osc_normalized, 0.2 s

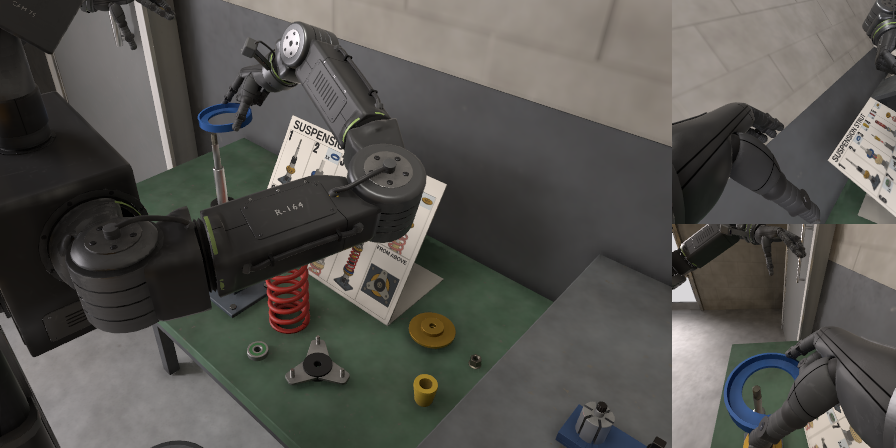R 389 122 406, -55 23 -80, 35 94 2, 61, tips 12 -11 103, 14 86 105, 6 38 53, -8 36 47, -18 35 43. L 401 451 461, 40 -43 -81, -71 41 -57, 81, tips 13 10 103, 18 -89 104, 3 -90 105, -11 -90 102, -24 -88 86. Base. Camera -37 -694 835, 51 63 -59, 78 -63 0

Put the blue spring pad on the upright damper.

[-0.058, 0.056, -0.050, 0.002, 0.006, 0.073, -0.14, 0.000, 0.000, 0.000, 0.000, 0.000, 0.000, 0.000, 0.000, 0.000, 0.000, 0.000, 0.000, 0.000, 0.000, 0.000, 0.000, 0.002, -0.001, 0.000, 0.000, 0.000, -1.00, 0.000, 0.000, 0.000, 0.000, 0.000, 0.000, 0.000, 0.000, 0.000, 0.000, 0.000, 0.000, 0.000, 0.000, 0.000, 0.000, 0.000, 0.000]
